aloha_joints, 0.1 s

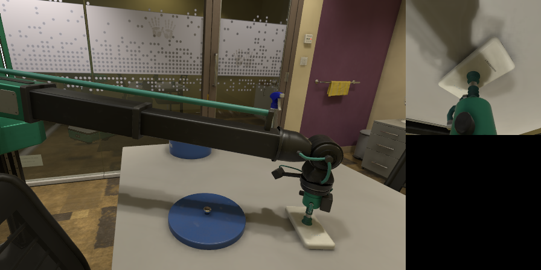R joints -17 85 271 303 0 -85 17, 1053 313 15, 0 0 -100, 0 100 0, 0. Torso joints 554. Camera 1024 -225 391, -43 85 -31, 88 47 4
[-0.302, 1.480, 0.271, 0.303, 0.000, -1.479, 0.302, 0.00, 0.554]

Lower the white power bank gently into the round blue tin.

[-0.303, 1.483, 0.271, 0.303, 0.000, -1.482, 0.303, 0.00, 0.554]
